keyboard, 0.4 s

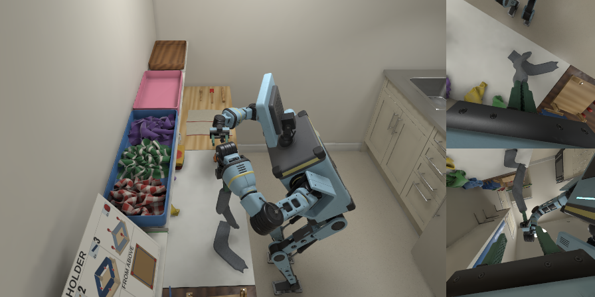R 1 1077 1405, 4 -1 -100, 100 0 4, 60. L 30 1032 1022, 1 100 0, 30 0 -95, 3. Base. Camera 1348, 1 62 78, 100 -2 0

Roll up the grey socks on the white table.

R> x1 L> z2
